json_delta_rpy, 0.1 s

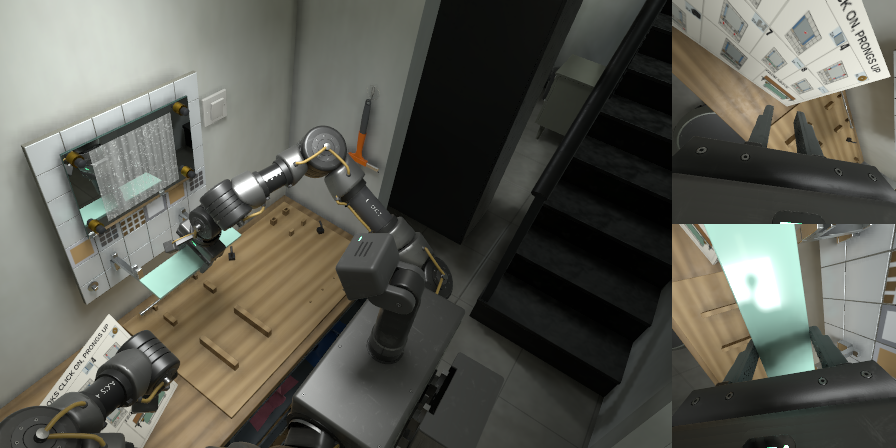R 588 -49 354, 38 -2 -92, 92 -4 38, 69. L 467 239 267, 41 -11 -91, 61 -70 36, 30. Base. Camera -57 506 1315, 31 -64 -70, -84 -54 12

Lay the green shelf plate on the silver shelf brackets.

{"right": {"position": {"x": 17.1, "y": -0.6, "z": 7.2}, "rotation": {"roll": -0.1, "pitch": -0.8, "yaw": 0.0}, "grip": 0.51}}
